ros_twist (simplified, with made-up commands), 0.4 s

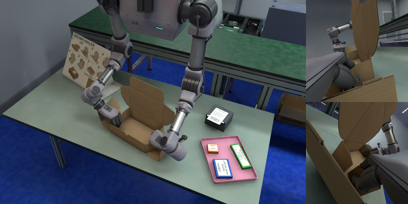R 207 -132 31, 6 19 -98, -17 97 18, 0, tips 22 49 119, 22 62 127, 5 55 124, -11 48 121, -30 55 109. L 192 122 31, -51 -28 -81, 12 91 -39, 0, tips 17 -44 122, 21 -56 126, 5 -53 125, -11 -50 123, -29 -49 109. Base. Camera 1083 508 1112, -69 -33 -65, -44 90 1

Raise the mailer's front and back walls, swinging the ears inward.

right_twist: {linear: {x: 0.000, y: 0.000, z: 0.000}, angular: {x: 0.00, y: 0.00, z: 0.00}}
right_gripper: {position: 0.000}
right_thumb: {thumb_x: 0.000, thumb_y: -0.010, thumb_z: 0.002}
right_index: {index_x: 0.001, index_y: 0.009, index_z: -0.002}
right_middle: {middle_x: 0.000, middle_y: 0.012, middle_z: 0.002}
right_ring: {ring_x: 0.000, ring_y: 0.011, ring_z: 0.001}
right_little: {little_x: 0.000, little_y: 0.010, little_z: -0.001}
left_twist: {linear: {x: 0.000, y: 0.000, z: 0.000}, angular: {x: 0.00, y: 0.00, z: 0.00}}
left_gripper: {position: 0.001}
left_thumb: {thumb_x: 0.000, thumb_y: 0.000, thumb_z: 0.000}
left_index: {index_x: 0.000, index_y: 0.000, index_z: 0.000}
left_middle: {middle_x: 0.000, middle_y: 0.000, middle_z: 0.000}
left_ring: {ring_x: 0.000, ring_y: 0.000, ring_z: 0.000}
left_little: {little_x: 0.000, little_y: 0.000, little_z: 0.000}
cmd_vel: {linear: {x: 0.000, y: 0.000}, angular: {z: 0.000}}
